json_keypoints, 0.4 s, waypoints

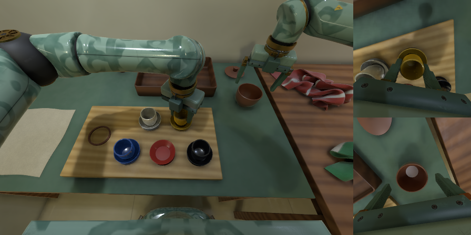R 565 -281 102, -1 0 -100, -34 -94 0, 110. L 452 -16 63, 1 -1 -100, -51 -86 0, 51. Base. Head 0 56. Camera 192 0 437, 56 0 -83, 0 -100 0
{"right": {"points": [565.8, -281.9, 221.8, 587.2, -220.3, 101.8, 542.8, -342.5, 101.7]}, "left": {"points": [451.7, -15.4, 182.8, 434.4, -46.6, 62.9, 470.5, 14.3, 62.8]}, "base": [0.0, 0.0, 0.000], "head": [0.000, 0.978]}

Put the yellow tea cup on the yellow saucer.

{"right": {"points": [565.1, -282.2, 221.8, 587.0, -220.2, 102.2, 543.1, -342.5, 101.3]}, "left": {"points": [451.8, -15.7, 180.6, 435.4, -45.3, 60.7, 469.6, 12.4, 60.5]}, "base": [0.2, 0.0, 0.000]}
